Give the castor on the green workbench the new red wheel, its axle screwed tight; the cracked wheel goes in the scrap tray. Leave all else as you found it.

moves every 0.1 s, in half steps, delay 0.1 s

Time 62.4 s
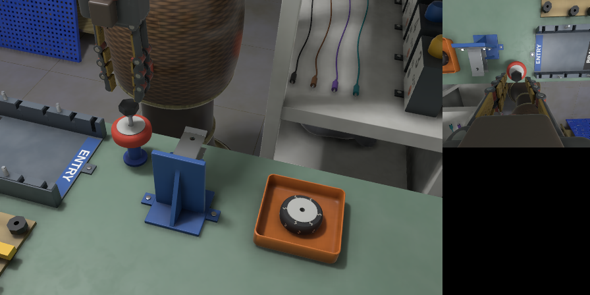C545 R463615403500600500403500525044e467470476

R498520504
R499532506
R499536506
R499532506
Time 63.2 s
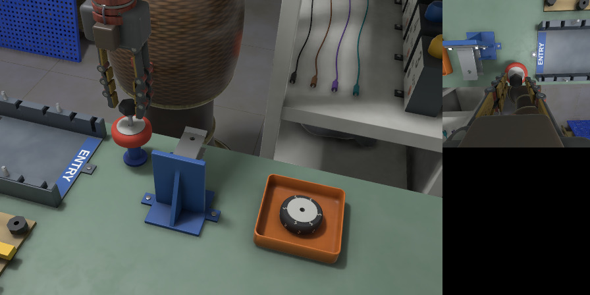C545 R463624404500600500403500525044e467474470

R499498503500500500475
hold
hold
hold
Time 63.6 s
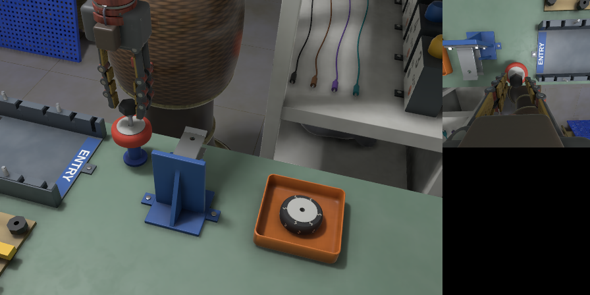C545 R463624404500600501403500525044e467474470

hold
hold
hold
hold
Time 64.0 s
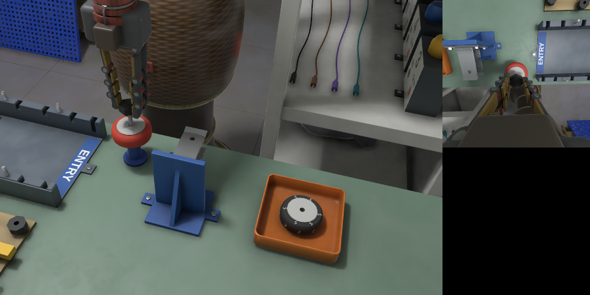C545 R463624404500600501403500525030e467474470

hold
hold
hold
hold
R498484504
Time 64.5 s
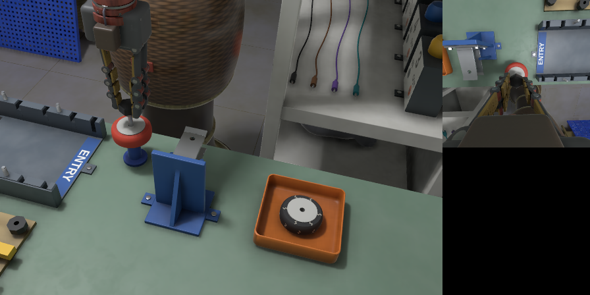C545 R463624404500600501403500525030e467474470

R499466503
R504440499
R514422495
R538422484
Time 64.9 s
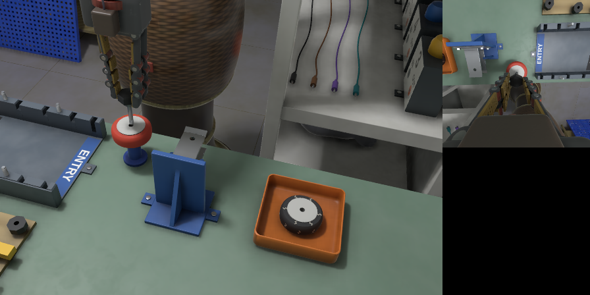C545 R465614403500600500403500525031e468470477

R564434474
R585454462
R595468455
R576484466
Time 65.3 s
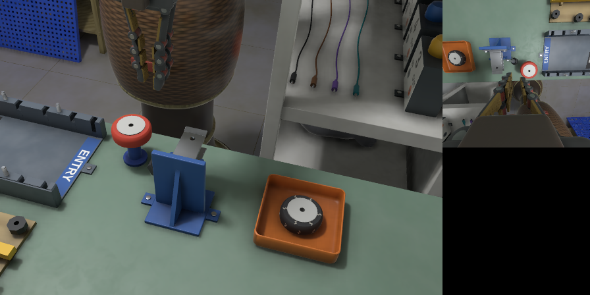C545 R478604397499600500403499525019e472469478

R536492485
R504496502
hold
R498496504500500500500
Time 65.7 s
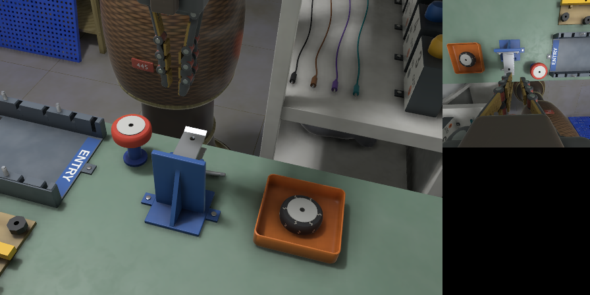C545 R485603393500600501403499525019e475470476

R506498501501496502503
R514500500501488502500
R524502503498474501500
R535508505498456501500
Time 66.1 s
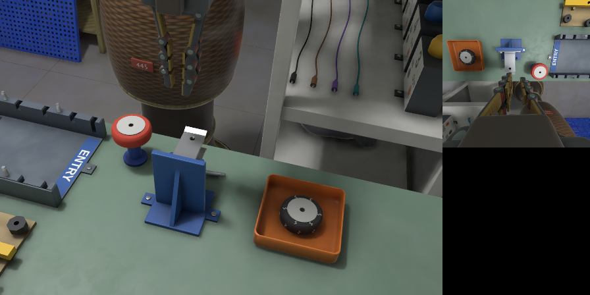C545 R488604393499600501402498519019e476470475

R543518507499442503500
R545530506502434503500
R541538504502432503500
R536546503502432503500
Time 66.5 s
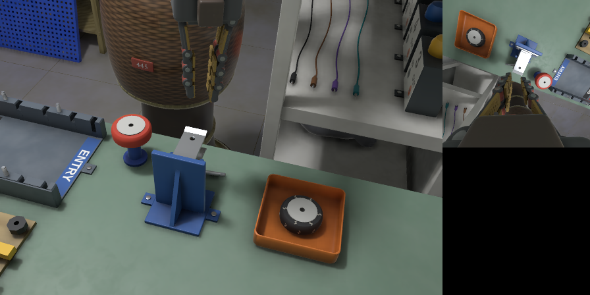C545 R498610394496600501404496471022e482473471

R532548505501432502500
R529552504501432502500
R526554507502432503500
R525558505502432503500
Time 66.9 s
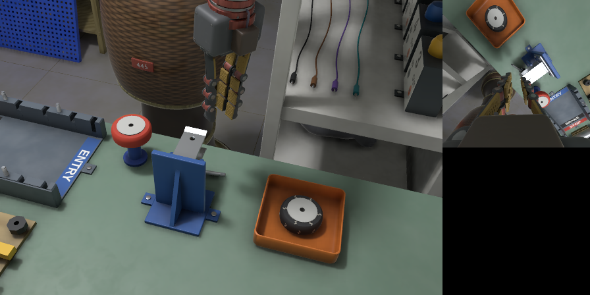C545 R503620394494600500426496433022e486477467

R525560505504432502500
R522562504505432504500
R517560503505434504500
R507560503504436502500
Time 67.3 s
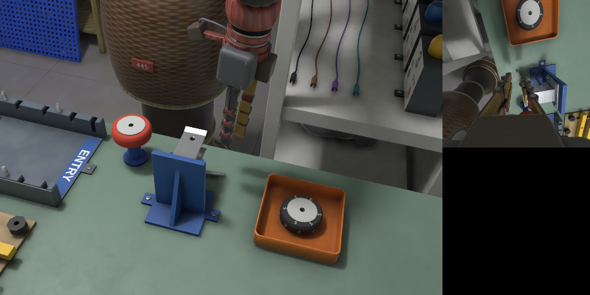C545 R509635394491600500473498404022e493486458

R498552504504442502500
R495536503501458502500
R497520502500476500500
R497506502500490500500
